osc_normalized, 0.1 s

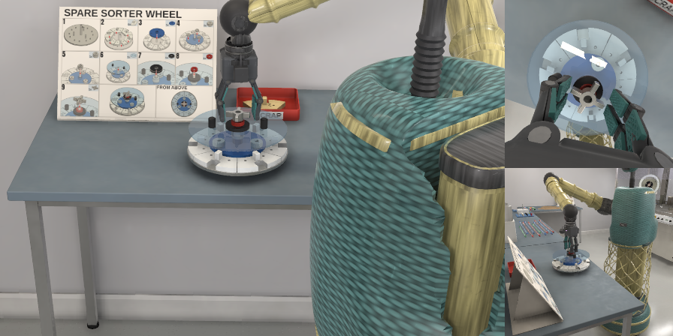R 732 -160 131, 0 -1 -100, -49 -87 1, 68. Base. Camera -723 932 958, 69 -54 -47, -61 -79 2

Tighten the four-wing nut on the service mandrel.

[-0.002, 0.008, -0.002, 0.006, 0.010, 0.222, -0.21, 0.000, 0.000, 0.000]
